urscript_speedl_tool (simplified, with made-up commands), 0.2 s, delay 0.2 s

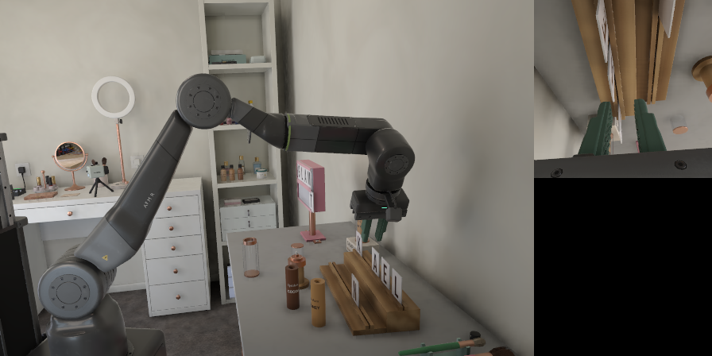R 226 306 845, -4 89 45, -100 0 -8, 22. Base. Camera 457, -1 19 98, 100 5 0

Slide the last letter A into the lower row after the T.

speedl(in_tool([0.026, -0.010, 0.001, 0.00, 0.00, 0.00]), a=5)
rq_move(205)
set_base([0.000, 0.000, 0.00])
